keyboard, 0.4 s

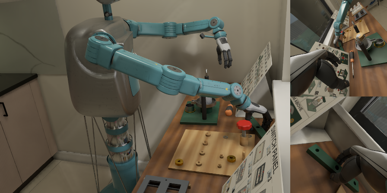R 411 659 1088, 7 100 0, 100 -7 3, 38, tips 15 20 124, 24 73 126, 7 73 125. L 361 477 1463, 0 100 0, -23 0 97, 58, tips 15 -10 125, 24 -83 125, 7 -83 126. Base. Camera 680, -5 39 92, 99 12 0

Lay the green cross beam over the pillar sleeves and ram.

R> thumb 0 -4 1 index -1 0 0
